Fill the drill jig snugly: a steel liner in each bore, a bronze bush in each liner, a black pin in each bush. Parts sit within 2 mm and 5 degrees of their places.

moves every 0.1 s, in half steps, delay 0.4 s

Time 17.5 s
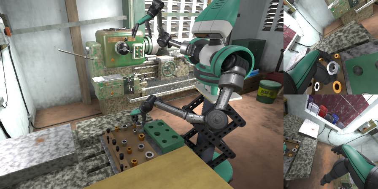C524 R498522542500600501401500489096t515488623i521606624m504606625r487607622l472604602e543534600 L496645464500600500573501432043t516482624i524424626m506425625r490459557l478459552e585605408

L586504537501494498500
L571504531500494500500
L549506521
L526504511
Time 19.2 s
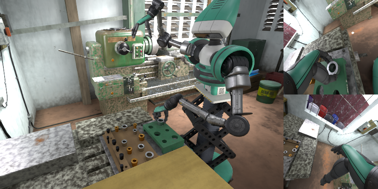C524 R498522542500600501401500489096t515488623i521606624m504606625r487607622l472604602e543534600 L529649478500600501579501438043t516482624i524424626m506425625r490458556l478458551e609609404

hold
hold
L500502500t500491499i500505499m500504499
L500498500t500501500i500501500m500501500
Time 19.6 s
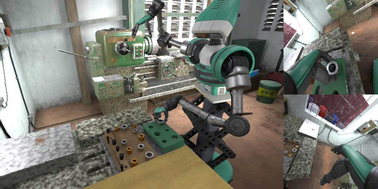C524 R498522542500600501401500489096t515488623i521606624m504606625r487607622l472604602e543534600 L529650478499600501579501438042t516482624i524425626m506425625r490458556l478458551e609609404

L500496500i500499500m500499500
L500492500t500501500i500498500m500498500
L502482501t500501500i500498500m500498500
L500474500t500502500i500497500m500497500
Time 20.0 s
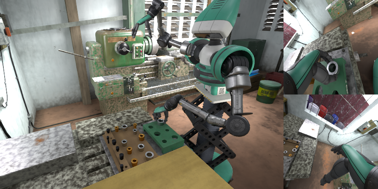C524 R498522542500600501401500489096t515488623i521606624m504606625r487607622l472604602e543534600 L529650478500600501579501438043t516483625i524424626m506425625r490458556l478458551e609609404

L497472493500498500500t500504500i500496500m500496500r500500503l500501503
L494476481500494500500t500503500r500501504
L485484455500488500500r501503505l501502506
L480492429500482500500r500501505l501501503
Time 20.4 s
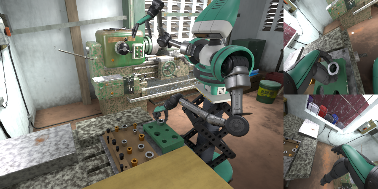C524 R498522542500600501401500489096t515488623i521606624m504606625r487607622l472604602e543534600 L529648478500600501579501438047t516485625i524422626m506423625r490458556l478458551e608609404

L473500404500474500500r500500504l500500503
L468506391500470500500r500499503l500500502
L467510385498470499500r500500502
L465512384498470499500r500500502
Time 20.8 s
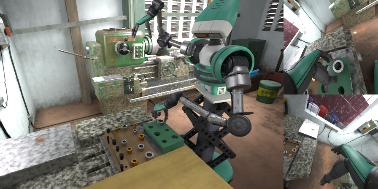C524 R498522542500600501401500489096t515488623i521606624m504606625r487607622l472604602e543534600 L527644472500600501582501443054t516488625i524419626m506419625r490460561l478460556e608607402

L464514386498470499500l501500501
L464518386500470500500
L465520384499470502500
L467522385499470502500l500501501
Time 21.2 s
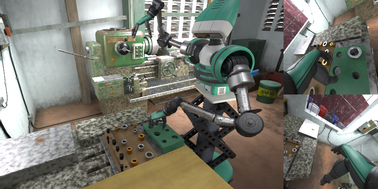C524 R498522542500600501401500489096t515488623i521606624m504606625r487607622l472604602e543534600 L520645450500600501592500460054t516488625i524419626m506419625r490460565l478460558e613600394

L470520397498472499500
L473520414498476499500
L482518443499484502500
L491518469499492502500
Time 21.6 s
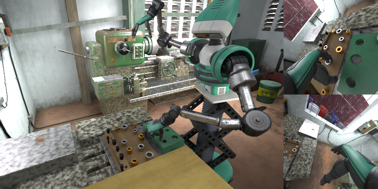C524 R498522542500600501401500489096t515488623i521606624m504606625r487607622l472604602e543534600 L513649427500600501598500480054t516488625i524419626m506419625r490460566l479460559e616596390

L498512489
L500506497
hold
hold
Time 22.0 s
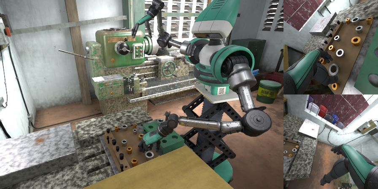C524 R498522542500600501401500489096t515488623i521606624m504606625r487607622l472604602e543534600 L509653412500600501600500495054t516488625i524419626m506419625r490460566l479461560e615595390

hold
L499512502t499495500i500505500m500505500
L499524502
L499524502t500495500i500505500m500505500
L498512499t500496500i500506500m500505500
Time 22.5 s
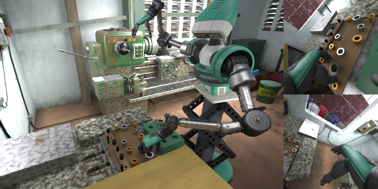C524 R498522542500600501401500489096t515488623i521606624m504606625r487607622l472604602e543534600 L508654411500600501600500495054t516488625i524419626m506419625r490460566l479461560e615596390

Lt500496500i500506500m500505500
L500500500t500496500i500506500m500500501
Lt500497499i499502499m500501499
Lt501490498i499504498m500504498r500500498l500499498
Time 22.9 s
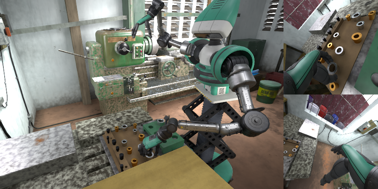C524 R498522542500600501401500489096t515488623i521606624m504606625r487607622l472604602e543534600 L508658411500600501600500495044t515483625i524424626m506424625r490460566l479461560e615597391

Lt502484497i499507498m500507498r500500497l501500497
Lt501487498m500506499l501499497
Lt501486498i499508499m500506499r500500497l501499497
L502496501t501485497m500507498r500500497
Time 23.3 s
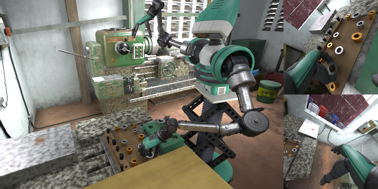C524 R498522542500600501401500489096t515488623i521606624m504606625r487607622l472604602e543534600 L508658411500600501600500495041t515482624i524427626m506426625r490460566l479461560e615597391

L503486507l500500498
L506472516500502500500i499508498r500500497l500500498
L512458541500508500500t501484497i499509498l500500498
L521452567500512500500r500499497l500499498
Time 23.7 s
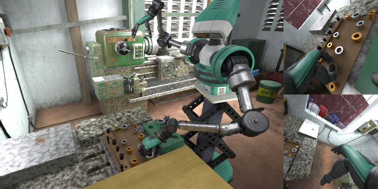C524 R498522542500600501401500489096t515488623i521606624m504606625r487607622l472604602e543534600 L508658411500600501600500495039t515481624i524428625m506426625r490460562l479460556e615597391

L529454590502516501500l500499498
L533458602500518500500
L534472608500520500500t502484497r500499499l500499499
L535484606500520500500
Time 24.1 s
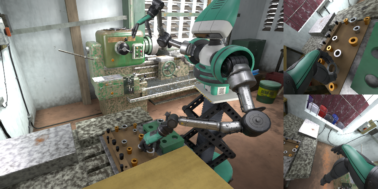C524 R498522542500600501401500489096t515488623i521606624m504606625r487607622l472604602e543534600 L510652416500600501600500492038t515481624i524428625m507426625r490460559l479460553e615596391

L532496597503518500500
L526500580503516500500r499499499
L518506554500510500500
L509508531500506500500
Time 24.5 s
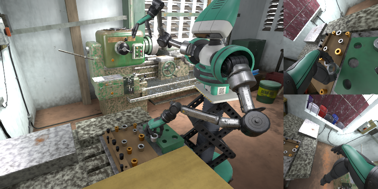C524 R498522542500600501401500489096t515488623i521606624m504606625r487607622l472604602e543534600 L516646437499600500598501480038t515481624i524428625m507426625r490458557l478458551e616597392

L503506512
hold
hold
hold
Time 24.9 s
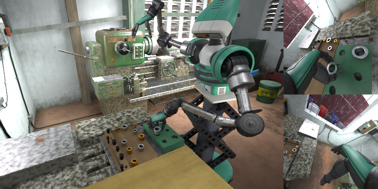C524 R498522542500600501401500489096t515488623i521606624m504606625r487607622l472604602e543534600 L521646451500600500596501471038t515481624i524428625m507426625r490458556l478458551e615602396

L501502498
L501506498
L501510498
L502510501
L502514501
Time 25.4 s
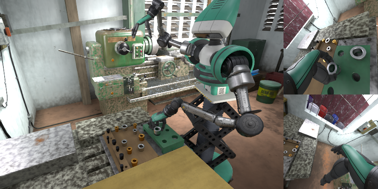C524 R498522542500600501401500489096t515488623i521606624m504606625r487607622l472604602e543534600 L521647452500600501595501470038t515481624i524428625m507426625r490458556l478458551e615603396

L500514500
L500512500
L501510498
L501508498
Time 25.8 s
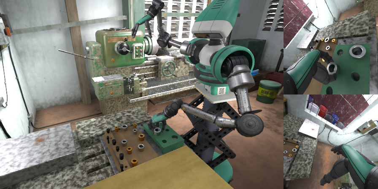C524 R498522542500600501401500489096t515488623i521606624m504606625r487607622l472604602e543534600 L521649452500600501595501470038t515481624i524428625m507427625r490458556l478458551e616603397

hold
hold
L501502498t500492499i499504500m500503500
L500498500t500499500i500500501m500501500
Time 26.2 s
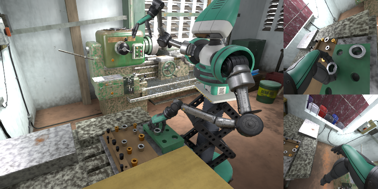C524 R498522542500600501401500489096t515488623i521606624m504606625r487607622l472604602e543534600 L521650452499600501595501470038t515481624i524428625m507427625r490458556l478458551e616603397

L500496500t500501500i500499500m500499500
L500494500t500502500i500499500m500499500
L500484500t500502500i500498499m500498500
L500474500t500502500i500497500m500497500
L493472503t500503500i500497500m500497500
L483478507500502500500i500496500r500501502l501502503
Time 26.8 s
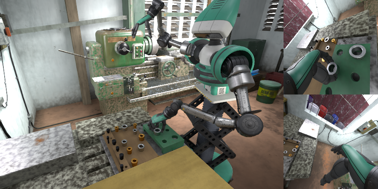C524 R498522542500600501401500489096t515488623i521606624m504606625r487607622l472604602e543534600 L521650452500600501595501470041t515482624i524427626m507426625r490458556l478458551e616603397

L457486519500504500500m500498500r500502506l500501503
L433494528500506500500r500500505l501502505
L410502536500508500500r500500503l500501503
L396508541500510500500r500500502
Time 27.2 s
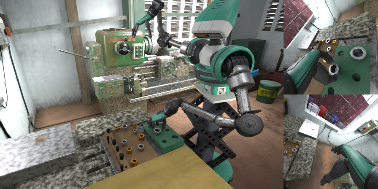C524 R498522542500600501401500489096t515488623i521606624m504606625r487607622l472604602e543534600 L521646452499600501595501470046t515485624i524424626m507423625r490458556l478458551e615603396

L390512544500510500500r500500502l500500502
L389516546499510502500r500500502
L390520547499510502500r500500502
L391524545500510503500r500500502l501500502
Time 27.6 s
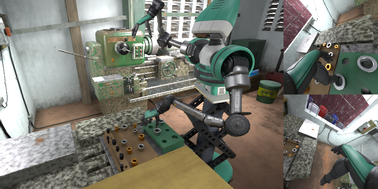C524 R498522542500600501401500489096t515488623i521606624m504606625r487607622l472604602e543534600 L509644457500600501594500466050t515486624i524421625m507421625r490459562l478460556e603607403

L402524541500510503500
L418524532500508503500r500501501
L445520522r500501501
L470518511500502503500
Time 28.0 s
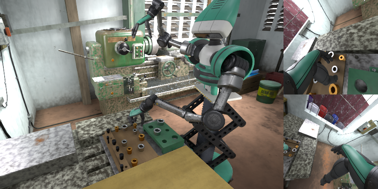C524 R498522542500600501401500489096t515488623i521606624m504606625r487607622l472604602e543534600 L487647466501600501591499459050t515486624i524421625m507421625r490459564l478460558e582608416

L489514502
hold
L500502500
hold
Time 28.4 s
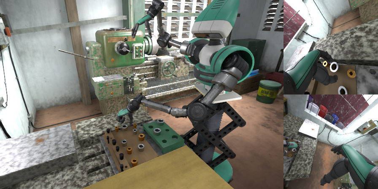C524 R498522542500600501401500489096t515488623i521606624m504606625r487607622l472604602e543534600 L470652474501600501589500454050t515486624i524421625m507421625r490460566l479460559e568604427

hold
hold
L500514500t500497500i500503500m500503500
L500526500t500495500i500505500m500505500
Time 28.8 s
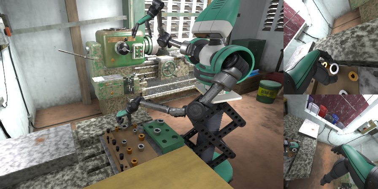C524 R498522542500600501401500489096t515488623i521606624m504606625r487607622l472604602e543534600 L468654474500600501589501454050t515486624i524421625m507421625r490460566l479460560e567604429

L500524500t500495500i500505500
L500510500t500495500i500505500m500505500
Lt500496500i500505500m500505500
Lt500496500i500505500m500505500
L500500500t500501500i500502500m500499500
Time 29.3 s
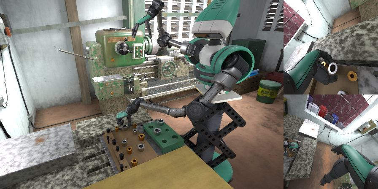C524 R498522542500600501401500489096t515488623i521606624m504606625r487607622l472604602e543534600 L468657474500600501589501454044t515483624i524424625m507424625r490460566l479460560e568604429

Lt500494499i499502499m500502499r500500499
Lt501486497i499505499m499505498r500500497l500500497
Lt501481496i499507499m499508498
Lt501483496i499508498r500500497
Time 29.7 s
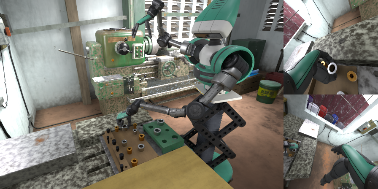C524 R498522542500600501401500489096t515488623i521606624m504606625r487607622l472604602e543534600 L468658474500600501589501454037t515480625i524429626m507428625r490460566l479460560e568604430

L500498500t501483496i499509498m500509498r500500497l501499498
L501490498l501499498
L507478497r500500497l501499498
L520466492501502498500l500500498
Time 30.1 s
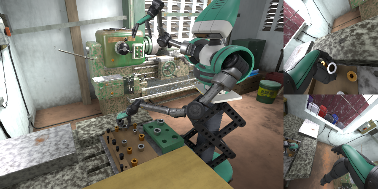C524 R498522542500600501401500489096t515488623i521606624m504606625r487607622l472604602e543534600 L468658474500600501589501454034t515478624i524429625m506428625r490460563l479460557e568604430

L539460486501504498500r500499497l500500498
L567454475500506500500
L590454466500508500500r500499498l500499498
L604458461500510500500
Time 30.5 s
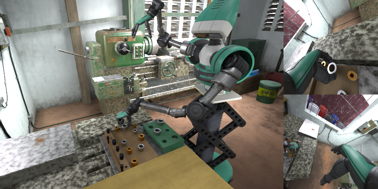C524 R498522542500600501401500489096t515488623i521606624m504606625r487607622l472604602e543534600 L469655474500600501589501454034t515478624i524430625m506429625r490460560l479459555e568605429

L608462459501512498500e575494419
L608466459500512497500m500509497r500499499l500500499
L609468458500512497500
L611474459500512497500
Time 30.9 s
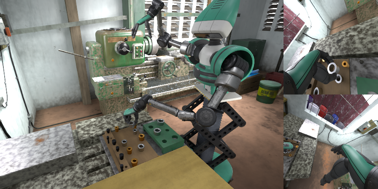C524 R498522542500600500401500489096t515488623i521606624m504606625r487607622l472604602e543534600 L483647468499600501587501450034t515478624i524430625m506429625r490459558l478459552e577607419

L609480458501510498500r499499499
L609488458501510498500
L609496458501510498500
L609506458501512498500
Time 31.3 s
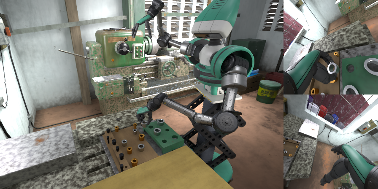C524 R498522542500600500401500489096t515488623i521606624m504606625r487607622l472604602e543534600 L505640460499600501582501443034t515478624i524430625m506429625r490458556l478459551e593605403

L606514458500512497500
L597524464500510497500
L581530469500508497500
L554532482501506498500
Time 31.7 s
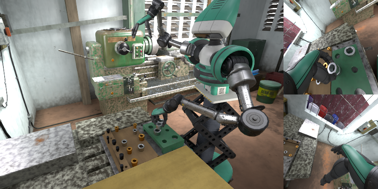C524 R498522542500600500401500489096t515488623i521606624m504606625r487607622l472604602e543534600 L526639451499600501578501438034t515478624i524430625m506429625r490457556l478459551e612594389

L529528491
L512518497
L505508496
L501502498
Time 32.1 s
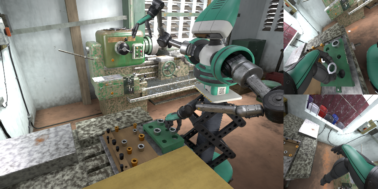C524 R498522542500600501401500489096t515488623i521606624m504606625r487607622l472604602e543534600 L544644444500600501574501433034t515478624i524430625m506429625r489457556l478459551e623569377

hold
hold
hold
hold
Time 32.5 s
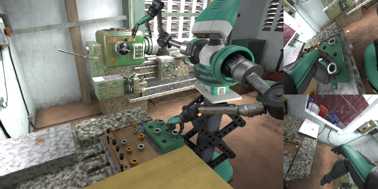C524 R498522542500600501401500489096t515488623i521606624m504606625r487607622l472604602e543534600 L547647444500600501574501432034t515478624i524430625m506429625r489457556l478459551e622564376

L500500497
L500504497
L500508497
L500510500
L502514501
L500514500
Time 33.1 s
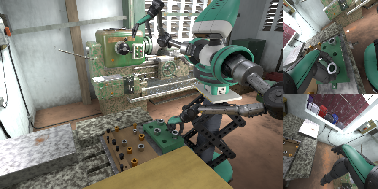C524 R498522542500600501401500489096t515488623i521606624m504606625r487607622l472604602e543534600 L547648443500600501574501432034t515478624i524430625m506429625r489457556l478459551e622565376

L501512498
hold
hold
hold
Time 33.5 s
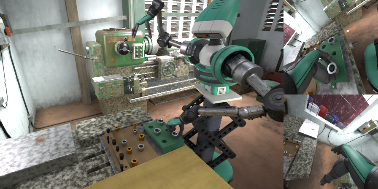C524 R498522542500600501401500489096t515488623i521606624m504606625r487607622l472604602e543534600 L546650443500600501574501432034t516479624i524430625m506429625r489457556l478459551e624568377

L501502498t500491498i500504499m500504499
L500498500t500499500i500500501m500500501
L500496500t500501500i500499500m500499500
L500494500t500501500i500498500m500499500
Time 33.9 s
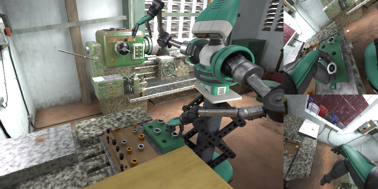C524 R498522542500600501401500489096t515488623i521606624m504606625r487607622l472604602e543534600 L546650443500600501574501432034t516479624i524430625m506429625r489457556l478459551e624569377

L500486500t500502500i500498499m500498499
L500480500t500502500i500497500m500497500
L496476499t500503500i500497500m500497500
L485478494500498500500t500502500i500496500m500497500r500502503l501502502
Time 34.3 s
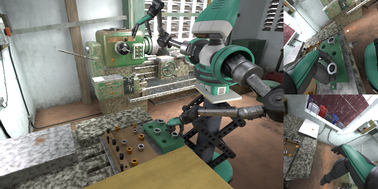C524 R498522542500600501401500489096t515488623i521606624m504606625r487607622l472604602e543534600 L546650443500600501574501432037t516481624i524429626m506428625r489457556l478459551e624568377

L459482485500492500500m500498500r500502506l501502506
L436488476500486500500r500502506l500500504
L415496471499482502500r500500503l500500503
L403502467499480502500r500500502l500500502
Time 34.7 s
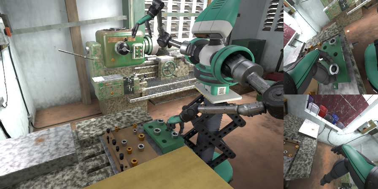C524 R498522542500600501401500489096t515488623i521606624m504606625r487607622l472604602e543534600 L546646443500600501574501432043t515483624i524425625m507425625r490458556l478459551e622564376

L396510467499478502500r500500502
L394516466500478500500l501500502
L395524464497478500500r500500502
L398526464497480500500r500500502l501500502
